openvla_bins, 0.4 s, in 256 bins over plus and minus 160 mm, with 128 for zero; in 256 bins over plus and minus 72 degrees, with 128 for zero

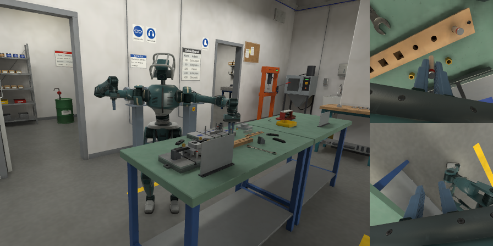R -544 -115 1637, -3 97 23, -30 -23 93, 26. L 329 59 1526, -2 97 22, -100 -1 -5, 11. Base. Camera 502, 3 -97 -23

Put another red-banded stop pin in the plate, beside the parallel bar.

128 128 128 128 128 128 61 115 114 199 129 96 120 0 128 128 128
